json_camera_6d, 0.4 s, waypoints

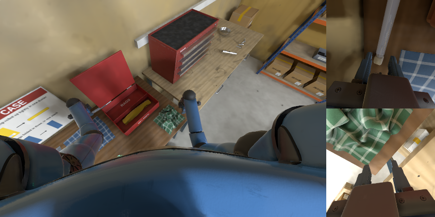R 155 8 862, 0 37 93, -11 -92 37, 46. L -606 33 897, -19 28 94, 65 75 -10, 38. Base. Head -6 63. Camera 860, 0 -46 -89
{"right": {"position": [0.155, 0.008, 0.862], "rotation": [-0.994, 0.096, -0.044, -0.106, -0.922, 0.372], "gripper": 0.046}, "left": {"position": [-0.606, 0.033, 0.897], "rotation": [0.737, -0.592, 0.325, 0.649, 0.755, -0.096], "gripper": 0.038}, "base": [0.000, 0.000, 0.000], "head": [-0.102, 1.098]}

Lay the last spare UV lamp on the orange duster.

{"right": {"position": [0.155, 0.008, 0.862], "rotation": [-0.995, 0.094, -0.045, -0.104, -0.922, 0.372], "gripper": 0.046}, "left": {"position": [-0.611, 0.038, 0.919], "rotation": [0.743, -0.586, 0.323, 0.642, 0.760, -0.099], "gripper": 0.033}, "base": [0.000, 0.000, -0.001], "head": [-0.102, 1.098]}
